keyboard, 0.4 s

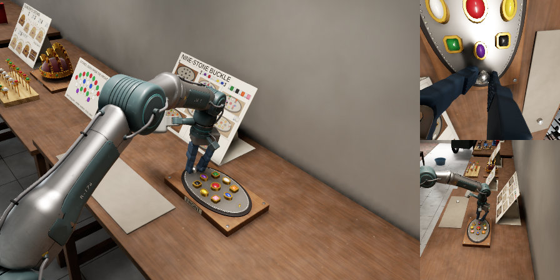R -11 734 973, -18 98 -5, -92 -19 -35, 24. Base. Camera 785, 4 54 84, 100 -7 0

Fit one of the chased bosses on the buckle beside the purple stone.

> a1 w4 e23 x12
